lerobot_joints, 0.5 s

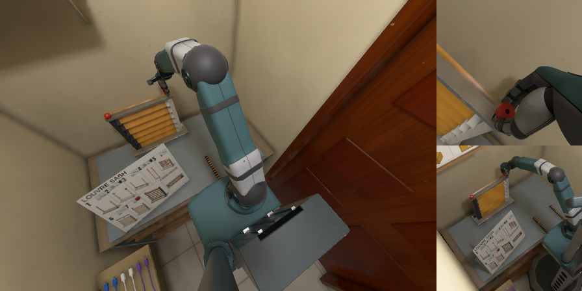R joints -4 33 85 25 0, 718 66 1164, 0 0 -100, 100 8 0, 23, tips 13 27 124, 21 65 125, 4 65 125. Torso joints 759. Base. Camera -3 140 1695, 45 -25 -86, -49 -87 0
{"j1.pos": -4.4, "j2.pos": 33.3, "j3.pos": 84.9, "j4.pos": 24.5, "j5.pos": 0.1, "grip.pos": 24, "thumb_x.pos": 13.1, "thumb_y.pos": 27.2, "thumb_z.pos": 124.0, "index_x.pos": 20.7, "index_y.pos": 65.2, "index_z.pos": 125.1, "middle_x.pos": 4.5, "middle_y.pos": 65.4, "middle_z.pos": 124.6, "t1.pos": 759.0, "forward.pos": 0.0, "left.pos": 0.0, "turn_left.pos": 0.0}

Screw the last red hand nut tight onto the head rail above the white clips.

{"j1.pos": -4.4, "j2.pos": 33.2, "j3.pos": 84.8, "j4.pos": 25.1, "j5.pos": 0.0, "grip.pos": 9, "thumb_x.pos": 17.1, "thumb_y.pos": 49.2, "thumb_z.pos": 117.0, "index_x.pos": 20.3, "index_y.pos": 50.7, "index_z.pos": 121.1, "middle_x.pos": 4.2, "middle_y.pos": 58.9, "middle_z.pos": 122.6, "t1.pos": 758.8, "forward.pos": 0.0, "left.pos": 0.0, "turn_left.pos": 0.0}
